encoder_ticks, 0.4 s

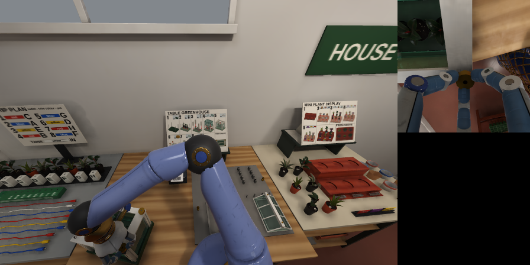R joints -21 40 67 109 -43 61 -116, 201 406 189, 0 0 -100, -74 -68 0, 20, tips 0 -17 146, 17 10 146, -15 9 146. Torso joints 584. Base. Camera 27 143 805, 81 -8 -58, -9 -100 0
1806,2503,2812,3286,1561,2742,728,20,0,-17,146,17,10,146,-15,9,146,584,0,0,2048

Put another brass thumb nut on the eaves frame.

1785,2478,2773,3289,1591,2719,872,5,1,-11,143,2,3,138,-2,6,140,584,0,0,2048
